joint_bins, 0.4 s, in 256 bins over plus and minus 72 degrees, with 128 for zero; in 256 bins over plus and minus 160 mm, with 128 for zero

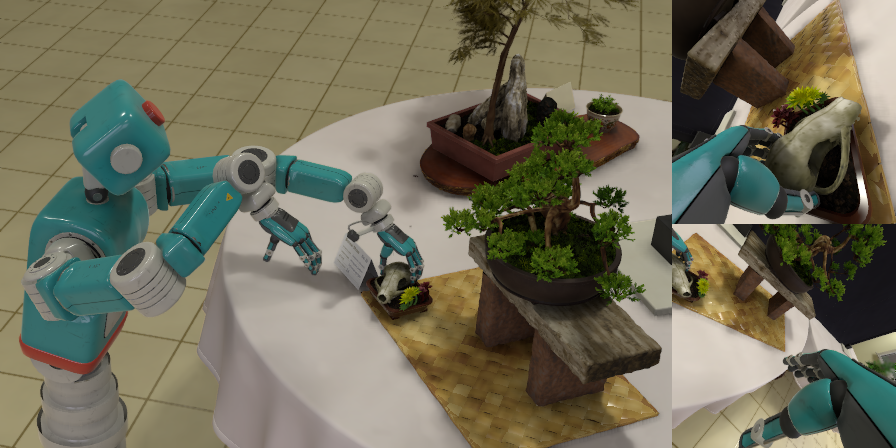R joints 127 26 -76 87 80 -99 59, 411 -57 241, 0 0 -100, 100 0 0, 63, tips 10 -8 81, 14 69 82, 3 70 83, -8 70 80, -19 69 68. L joints 102 39 -94 47 101 -50 -5, 533 234 48, 2 -8 -100, -98 19 -3, 47, tips 10 -3 82, 14 -60 83, 3 -60 83, -9 -57 80, -19 -57 72. Torso joints 184. Camera 771 -1427 1179, -18 83 -52, 97 23 3

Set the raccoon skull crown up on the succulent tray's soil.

128 128 128 128 128 128 128 255 128 128 128 128 128 128 128 128 128 128 128 128 128 128 128 128 128 128 128 128 128 128 230 128 145 129 128 117 128 127 120 128 128 119 128 128 122 126 128
